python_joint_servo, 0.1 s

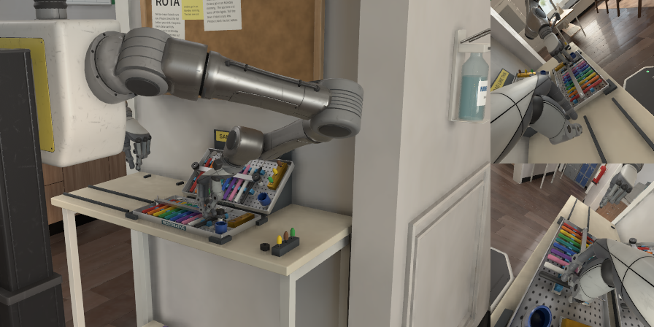R joints 56 57 -84 109 -96 33 156, 428 -88 44, -4 0 -100, 14 99 -1, 0, tips 21 60 124, 30 57 134, 6 49 132, -11 47 59. L joints 64 79 -95 107 -52 36 102, 469 249 117, 0 0 -100, -2 100 0, 4, tips 16 -35 134, 17 -61 136, 7 -49 68, -11 -47 61. Torso joints 823. Camera -645 -1021 545, 77 59 -25, 60 -80 -1
right.servo_j([0.979, 0.989, -1.470, 1.908, -1.680, 0.575, 2.717])
right.gripper.move(0.000)
right.move_thumb(0.021, 0.060, 0.124)
right.move_index(0.030, 0.057, 0.134)
right.move_middle(0.006, 0.049, 0.132)
right.move_ring(-0.011, 0.047, 0.059)
left.servo_j([1.115, 1.374, -1.653, 1.870, -0.911, 0.633, 1.776])
left.gripper.move(0.004)
left.move_thumb(0.016, -0.035, 0.134)
left.move_index(0.017, -0.061, 0.136)
left.move_middle(0.007, -0.049, 0.068)
left.move_ring(-0.011, -0.047, 0.061)
torso.move(0.823)

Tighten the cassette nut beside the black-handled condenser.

right.servo_j([0.981, 0.994, -1.469, 1.908, -1.681, 0.576, 2.718])
right.move_thumb(0.020, 0.056, 0.124)
right.move_index(0.027, 0.054, 0.135)
right.move_middle(0.006, 0.047, 0.131)
right.move_ring(-0.012, 0.047, 0.058)
left.move_index(0.017, -0.060, 0.136)
